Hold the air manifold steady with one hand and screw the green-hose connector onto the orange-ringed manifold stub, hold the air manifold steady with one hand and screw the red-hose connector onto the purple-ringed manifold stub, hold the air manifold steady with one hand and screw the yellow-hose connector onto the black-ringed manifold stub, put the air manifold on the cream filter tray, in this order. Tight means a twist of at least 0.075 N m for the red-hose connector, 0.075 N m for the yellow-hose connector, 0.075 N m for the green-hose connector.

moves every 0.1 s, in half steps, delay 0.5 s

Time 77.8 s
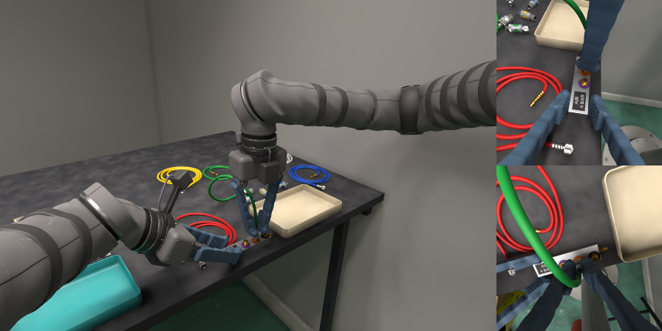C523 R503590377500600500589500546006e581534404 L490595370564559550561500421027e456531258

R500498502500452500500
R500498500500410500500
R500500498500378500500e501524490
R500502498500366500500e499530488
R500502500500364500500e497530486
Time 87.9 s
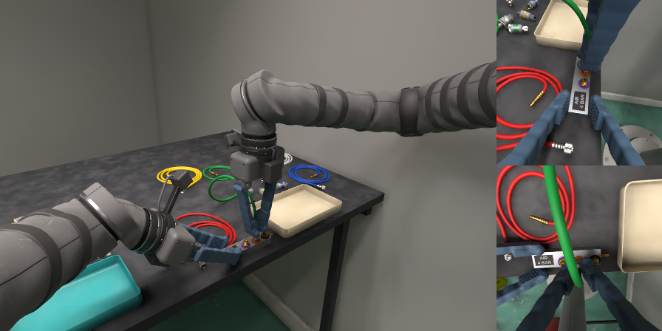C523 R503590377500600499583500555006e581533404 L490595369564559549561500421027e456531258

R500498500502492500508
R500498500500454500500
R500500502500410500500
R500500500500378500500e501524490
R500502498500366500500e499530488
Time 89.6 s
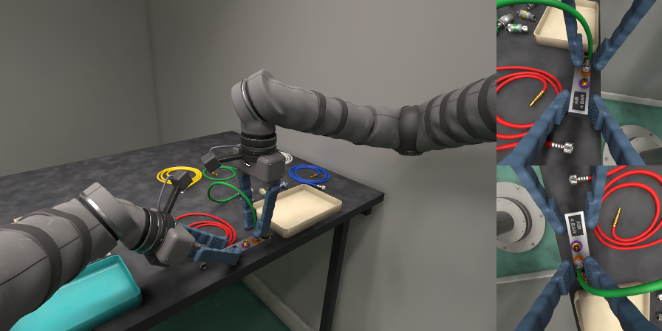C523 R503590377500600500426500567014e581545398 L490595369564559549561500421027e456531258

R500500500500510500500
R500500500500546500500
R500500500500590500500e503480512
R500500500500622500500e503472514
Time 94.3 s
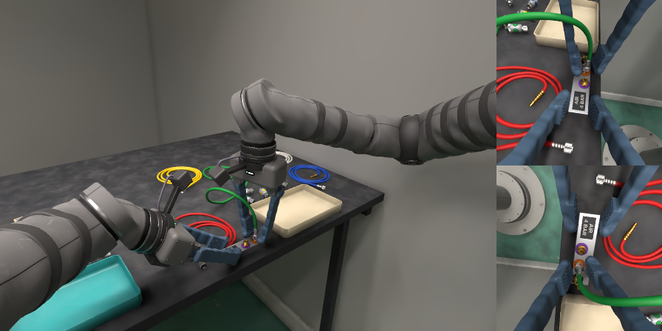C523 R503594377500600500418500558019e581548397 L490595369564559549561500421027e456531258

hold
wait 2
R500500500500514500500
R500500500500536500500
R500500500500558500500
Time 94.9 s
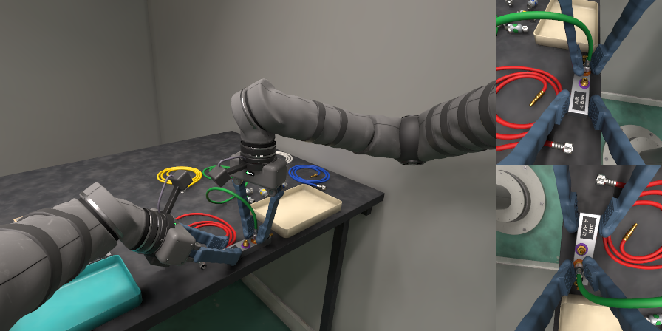C523 R503594377500600500418500558011e581548397 L490595369564559549561500420027e456531258

R500500500500568500500
R500500500500560500500e500490506
hold
R500500500500516500500
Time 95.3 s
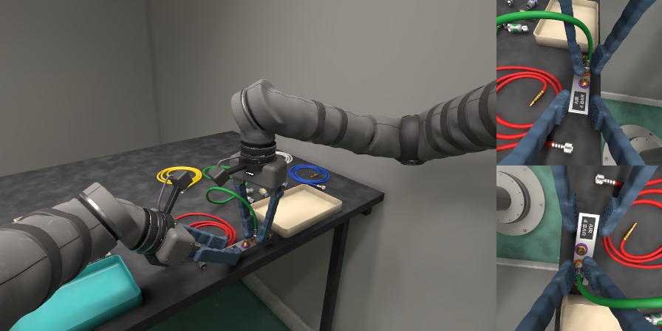C523 R503594377500600500423500564010e581547397 L490595369564559549560500420027e456531258

hold
hold
hold
R500500502500518500500
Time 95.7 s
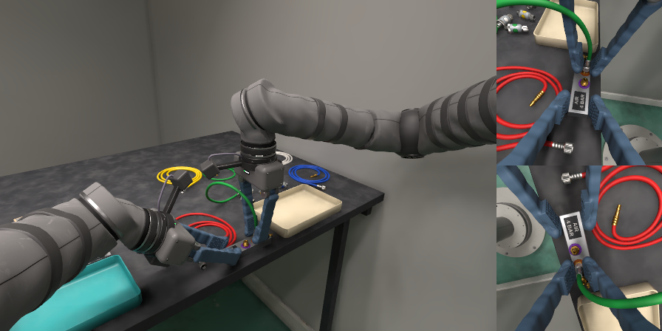C523 R503594377500600500449500586010e582545398 L490595369564559549561500420027e456531258

R500500502500536500500
R500500502500534500500
hold
hold
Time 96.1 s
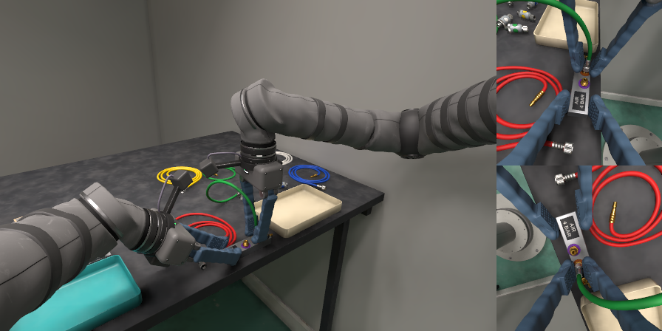C523 R503594377500600500451500587010e582545398 L490595369564559549561500420027e456531258

hold
R500502500500502500527
hold
hold
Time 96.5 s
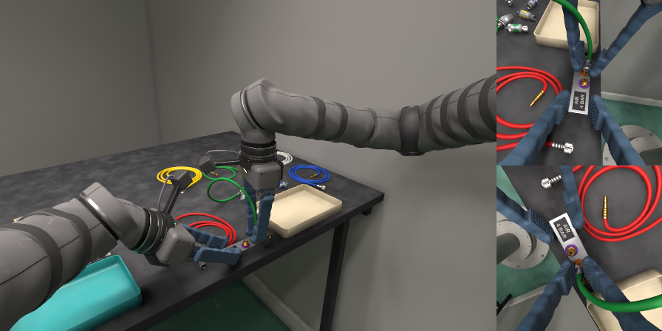C523 R503594377500600500465501594011e582543399 L490595369564559549561500421027e456531258

hold
hold
hold
R502498500500498500500
R512488509500486500500
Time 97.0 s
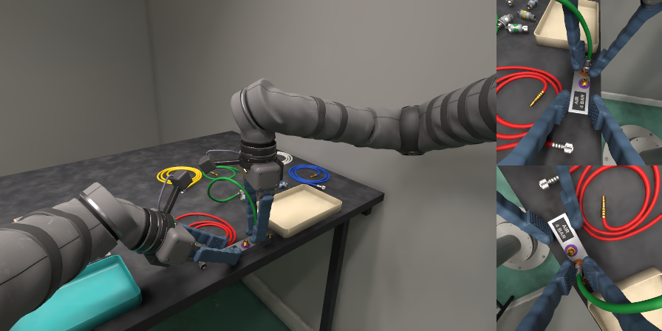C523 R503594377500600500466501594026e582543399 L490595369564559549561500421027e456531258

R521476517500474500500
R525458521500470500500
R519442521500474500500
R509422517500482500500e501456520
R501408514
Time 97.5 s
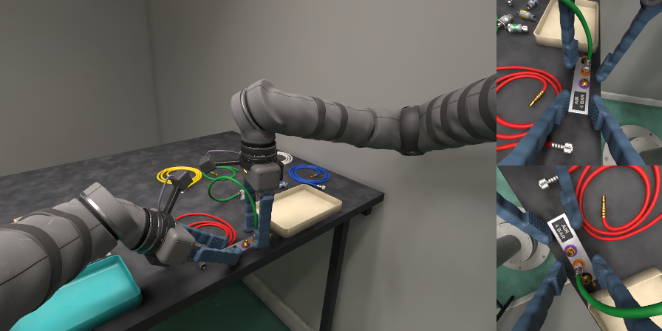C523 R503593377500600500464501593038e582543399 L490595369564559549561500421027e456531258

R495400510
R495402510
R496430506
R498464502
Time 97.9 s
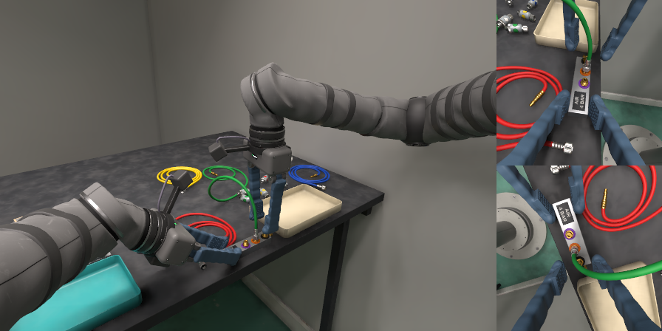C523 R507584381500600500450500586038e585537402 L490595369564559549561500421027e456531258

hold
R500498500500500500500
hold
L500500500500500500515
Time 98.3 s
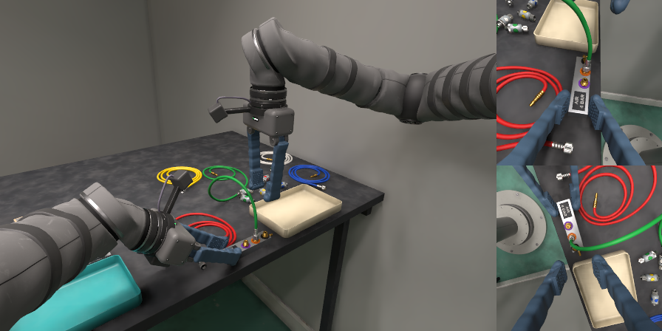C523 R506568382500600500449500586038e583526406 L490595369564559549561500421027e456531258

hold
hold
hold
R500500500498502500500 L498498498
R496498498486506499500 L487486489500498500500
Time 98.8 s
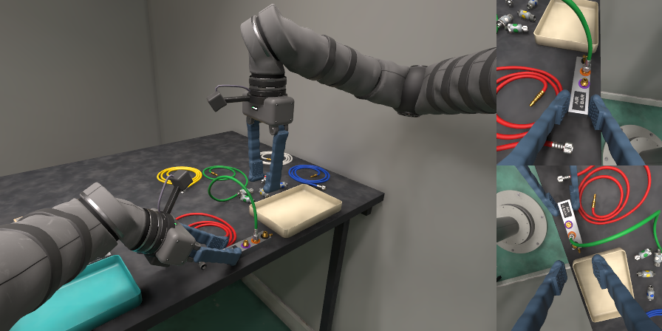C523 R506566382500600500448500586038e582525407 L490595369564559549561500421027e456531258

R490494493472514501500 L473472481502494498500
R487490489462518500500e506512496 L469466478506488496500
R487490487460520500500 L475470483508480492500
R487490487458520500500 L485478489513472491500
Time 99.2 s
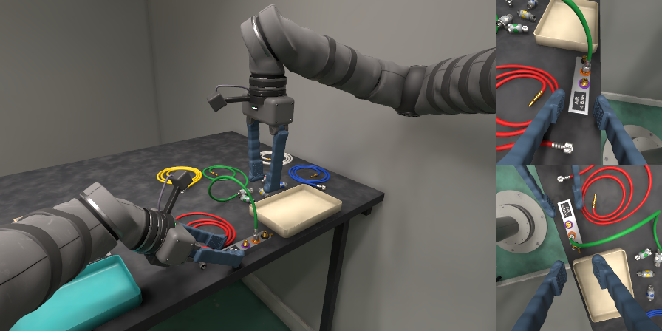C523 R506566382500600500449500586038e582525407 L490595369564559549561500421042e456531258

R485490489458520500500 L490482495515464489500
R485488489458520502500 L494484498519460487500
R485488489460520502500 L494484500519460487500
R485488489460520502500 L494486500519460487500
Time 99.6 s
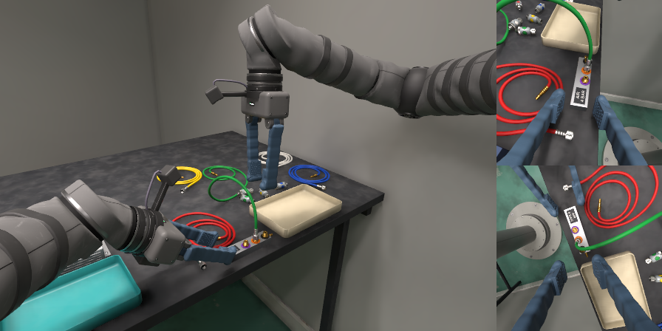C523 R504565381499598481457517589038e583526406 L486590366562556555566501425042e452530251

R485488489458520500500 L494484500519460487500
R485488489458520500500 L494486498519460487500
R485486489458520500500 L494484498519460487500
R487488489458520500500 L494484498519460487500
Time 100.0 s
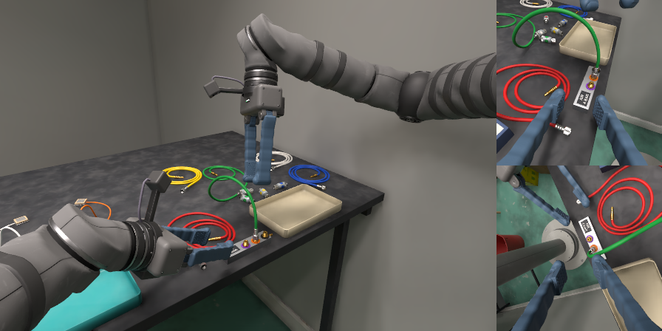C523 R501563379495590457467539586038e585528406 L484588366551546572581503441042e449534238

R484486491458520500500e511526491 L494482500517460487500e486466503
R484488491458520500500e511530491 L496486498511458491500e485448525
R484486491460520500500 L494488498504458492500e488442539
R484486491460520500500 L492496496494456496500e491444548
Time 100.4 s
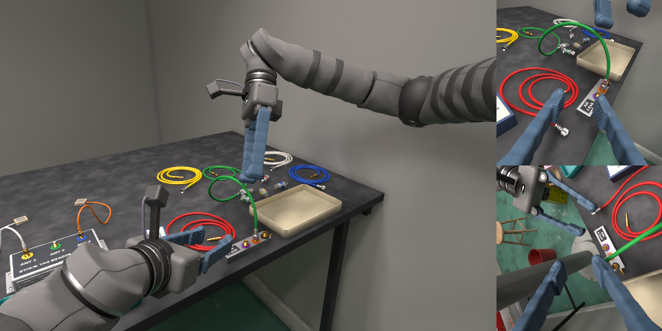C523 R499561377489577437477560577038e586531405 L483585365535535587593501463042e448537230

R485484489458520502500 L490498495488456497500e499454552
R483486489458520502500e509556474 L494500496484456499500e505466552
R482486491458520502500e498584458 L494500494484456501500e511482553
R482486491458520500500e489600443 L494500494484456499500
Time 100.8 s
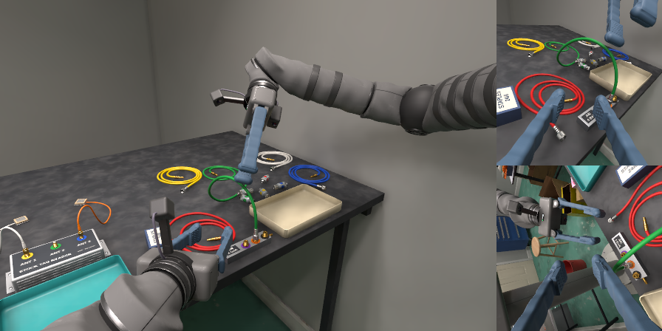C523 R496558376480559422486578562038e588535404 L482582365514526596599496487042e446529232

R484486493458520500500e489598437 L496498494484456499500
R484486493458520500500e491586439 L498498494484456499500
R484488495458520500500e497574444 L498498494484456499500
R484486495458520500500e503562448 L494502492482458497500
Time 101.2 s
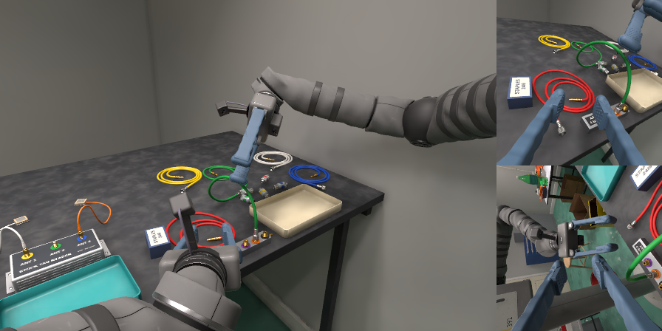C523 R493556374470538412492590542038e589543400 L481582364490533594599495513042e446523241

R484486495460520500500e509552452 L494510492482460497500
R490490495472514501500 L490526493482468497500
L488542497486476497500
L488536501492486498500
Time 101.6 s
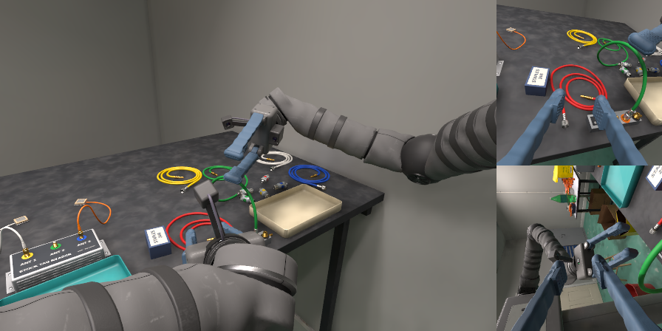C523 R490553373459515410496598518038e588559389 L480582363466542584592496538042e450526249

hold
hold
hold
hold
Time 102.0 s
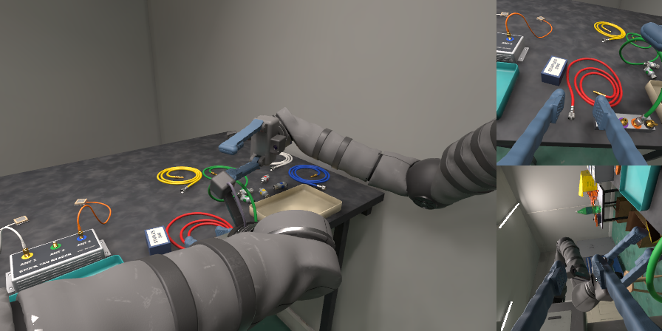C523 R489551372451499413497600500038e589566383 L479586361452551571583500556042e455532255

L498516506498502500482
L493532510
L491542510498504498500
L494538508
L496528504
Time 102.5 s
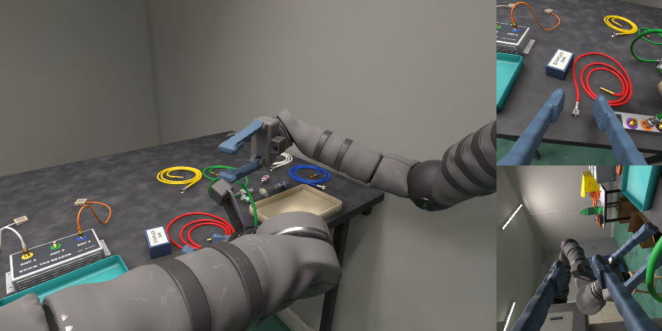C523 R488551372451498413496600500038e589566383 L478588362450552569581500559042e456534256

L500520502
hold
hold
L500504500
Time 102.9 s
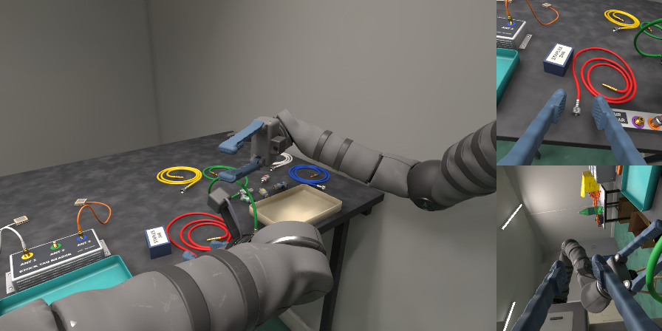C523 R488551372451499413496600500038e589566383 L477594363451553569582500557024e457535257

hold
hold
L500504500498500500490
L500504500498500500490
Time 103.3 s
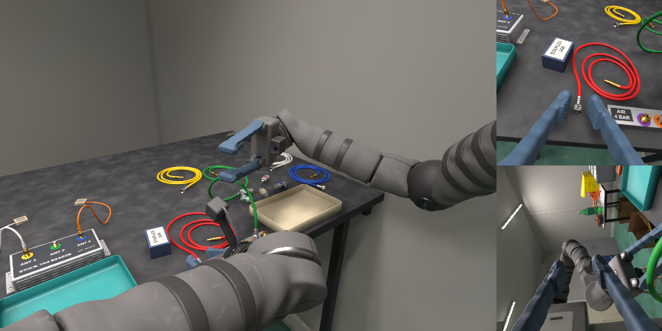C523 R489551372451499413496600500038e589566383 L477596363452553569582500557024e458536257

L500504500498500500490
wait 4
L498504500500500500482
hold
hold
L498490498502502494500
L498468500507504484500
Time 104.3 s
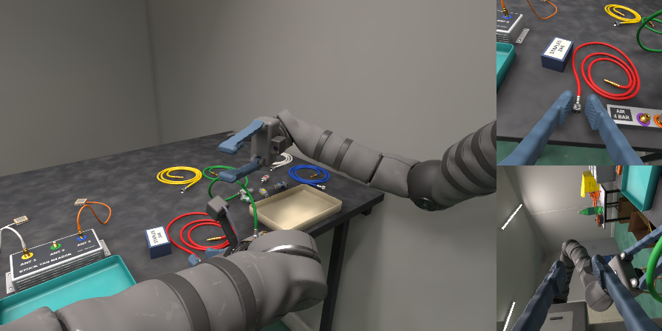C523 R489551372451498413496600500038e589566383 L477597364452554569582500557014e458536257

L500452502513508475500
L502448502518510469500
L502458502520512465500
L502464502520512463500
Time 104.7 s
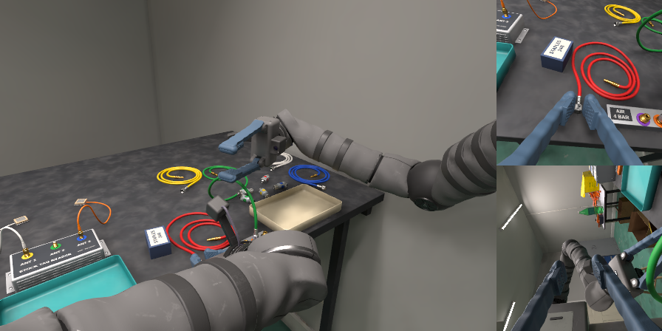C523 R489551372451498413496600500038e589566383 L477597363453554570582499557011e457536257

L502468502520512461500
L502470502520512461500
L502472500520512459500
L502472500522514459500
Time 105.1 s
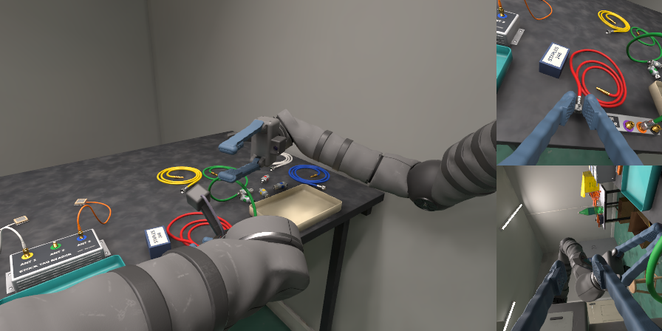C523 R489551372451498413496600500038e589566383 L477589364465554576583480552011e452531249

L502472500522514459500
L500470500522512461500
L500470502520512461500
L500468502520512461500
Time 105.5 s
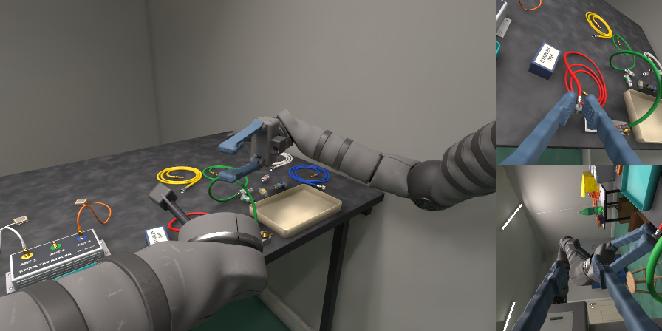C523 R488551372451498413496600500038e589566383 L478583364483551584579455543011e447529239

L500468500518514459500
L498462496516516459500
L498458496512518459500
L496454494510520460500
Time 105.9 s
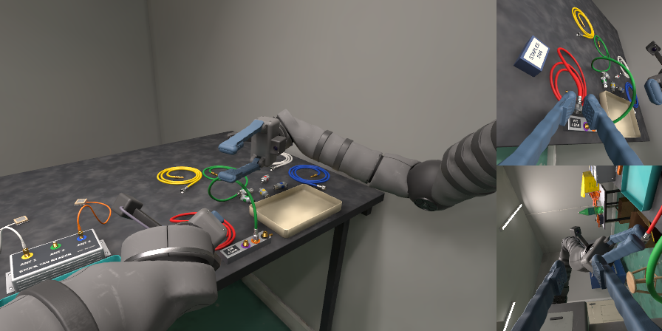C523 R489551372451498413496600500038e589566383 L478578364501542591568433530011e446531230

L496452494508520460500
L494450494508520458500
L494450494508520458500
L494450494508520458500
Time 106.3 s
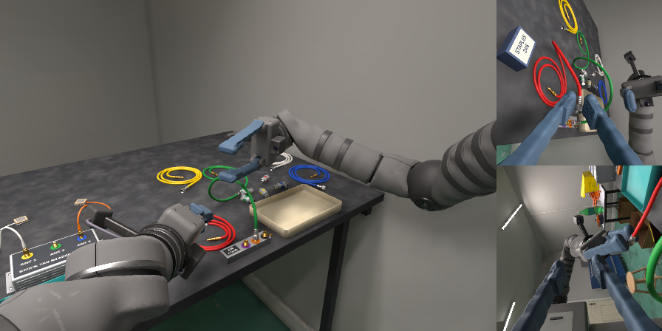C523 R488551372451498413496600500038e589566383 L478572364518531593551416518011e445531225

R498500500 L496450494508520458500
R496502498 L496450494508520460500
R488508493 L496460494508516466500
R477516487 L498476496505510480500
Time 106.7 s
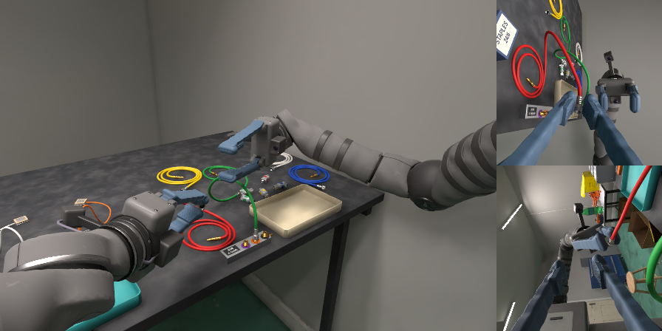C523 R488551372451499413496600500038e589566383 L477563363535519592530405508011e443525224

R475518487
R482512491 L500498500
R492504496498500500500
hold
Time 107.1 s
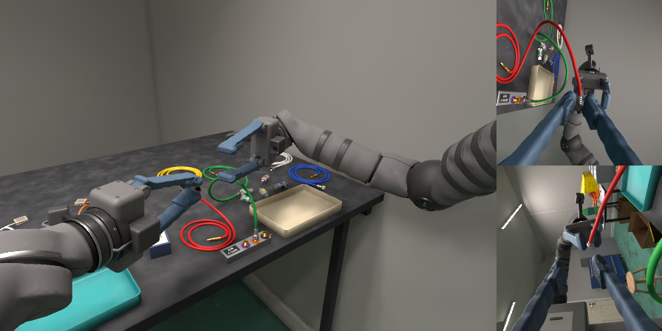C523 R488552372451499413496600500038e588566383 L476555362549505587507400502011e443522227

hold
R500500500
R492500494
R475500481498502500500
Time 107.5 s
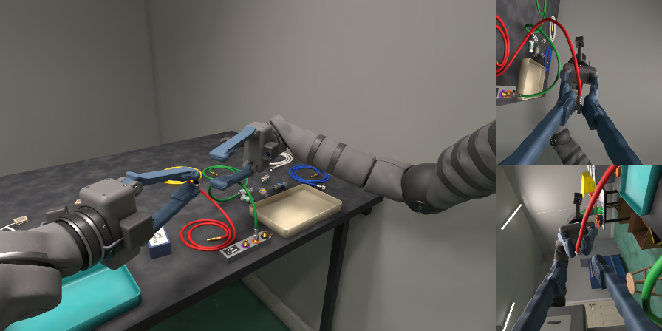C523 R484554370451498413496600500038e585567382 L476554362550502586504400501011e443522227

R461498472
R458498470498502498500
R463498476498502498500
R473500481
R481500487
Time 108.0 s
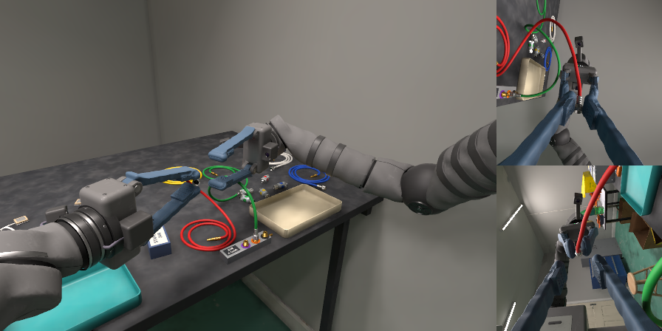C523 R484554370451498413496600499038e584568381 L476554362550502586504400501011e443522227

hold
hold
hold
hold
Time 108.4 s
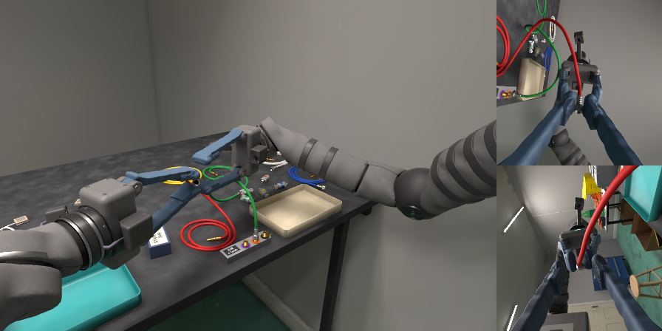C523 R477554365450497413497600498038e580569379 L476554362550502586504400501011e443522227

R500500500500500500462
hold
hold
hold
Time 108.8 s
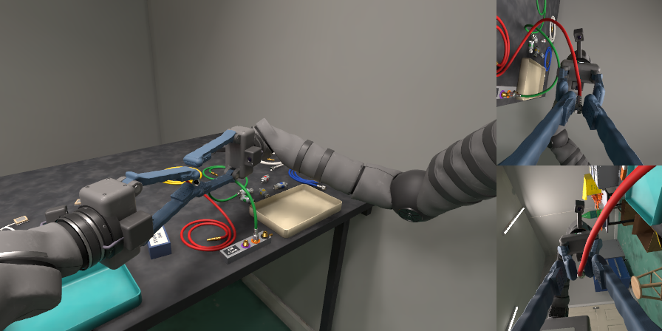C523 R475554363450497414497600498038e579569378 L476554362550502586504400501011e443522227

hold
hold
hold
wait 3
L500500500500500500533
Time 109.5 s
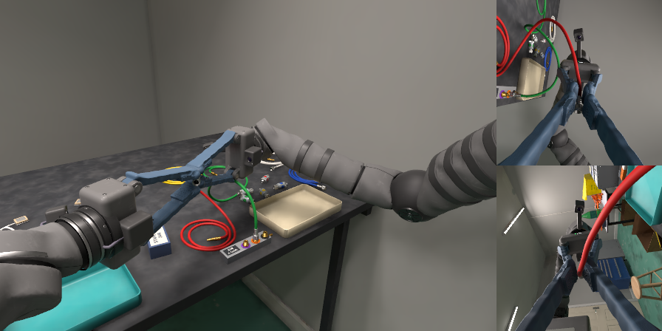C523 R475554363450497414497600498006e579569378 L476554362550502586504400501011e443522227

hold
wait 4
R502500500502500502500 L493502486500502502500
R504502502504498502500 L476504463504504506500
R508504504510496505500 L471510450505508514500
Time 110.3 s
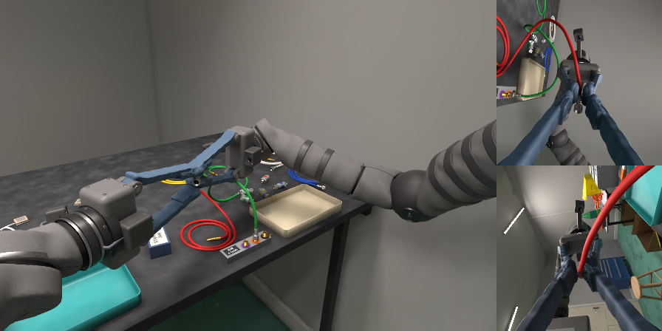C523 R475554363450497414497600498006e579569378 L476554362550502586504400501043e443522227

R510506503520494507500 L478516457511512523500
R514508503528492509500 L493522476512518531500
R516510499535490512500e495484516 L505528490514520535500
R516512499539488512500e493482518 L508530496516522537500
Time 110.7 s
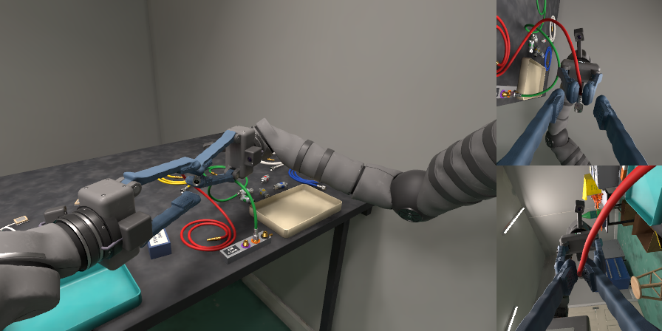C523 R475554364450497414497600499006e579569378 L474554359551503586505400500044e442521226

R518514499541486512500e495482518 L510530499516522539500
R518514501543486512500 L508530498516522539500
R518514499541486512500 L510528501516522539500
R518512499541488514500 L510528501516522537500
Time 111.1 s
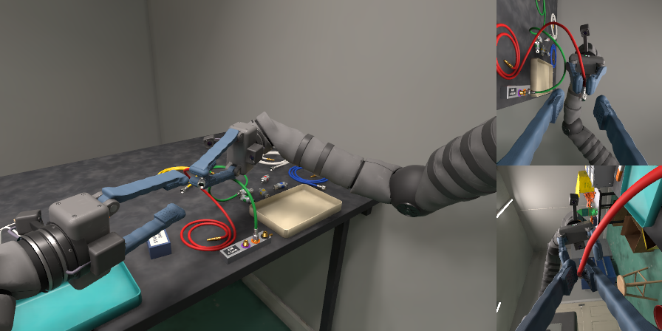C523 R477555364453507412491599513006e579567381 L472557354558506581521402492044e442520224

R518512501541488514500 L512528505516522537500
R520512501541486514500 L512528509516522539500
R524516501541486512500 L513528513516520539500
R530520500541486512500 L513528515516520539500e508488540
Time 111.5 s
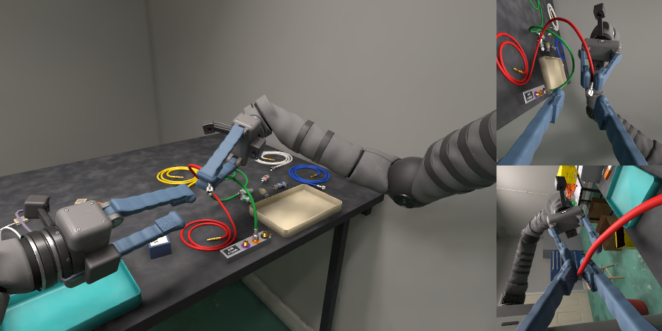C523 R480557364459526413482592536006e578564384 L473563353566512574541411478044e443520230

R538524498541488514500 L515528515516520539500e508486542
R544526498541488514500 L515528517516522539500
R546526498541486514500e536510496 L515528515516522539500
R546528498541486512500e534510494 L513528515516522539500
